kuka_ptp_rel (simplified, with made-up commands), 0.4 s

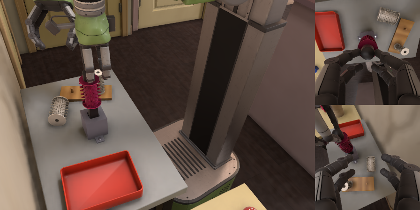R joints 3 -19 53 77 73 -110 68, 528 -70 221, 31 59 -74, 88 -47 0, 59, tips 18 -38 147, 18 37 146, -18 37 146, -18 -37 146. L joints -18 -19 85 39 132 132 -136, 480 70 204, 0 0 -100, -26 -96 0, 26, tips 18 21 147, 18 -21 147, -18 -17 146, -18 17 146. Torso joints 802. Base. Camera 682 576 591, -46 -58 -67, -82 56 7

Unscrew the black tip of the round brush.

R: GRIP(58.5)
L: PTP_REL {A1 -0.57, A2 1.08, A3 -2.22, A4 2.00, A5 -1.13, A6 1.66, A7 11.88}
L: GRIP(7.8)
L: SET_thumb({thumb_x 0.0, thumb_y -14.4, thumb_z -7.4})
L: SET_index({index_x 0.0, index_y 22.5, index_z -9.0})
L: SET_middle({middle_x 0.0, middle_y 19.9, middle_z -8.3})
L: SET_ring({ring_x 0.0, ring_y -19.9, ring_z -8.3})
